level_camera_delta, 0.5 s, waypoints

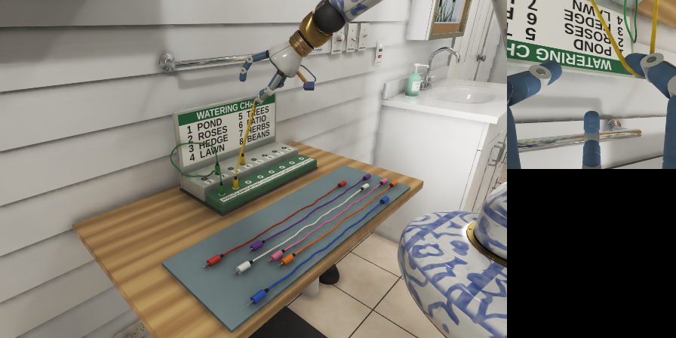R 1 159 853, -69 68 24, -61 -36 -71, 66, tips 0 -40 147, 40 18 147, -34 20 146. Base. Camera 446, -1 42 91, 100 1 0

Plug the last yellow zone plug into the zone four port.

R572501451507500477486t500519500i510511499m515491500 B500500500
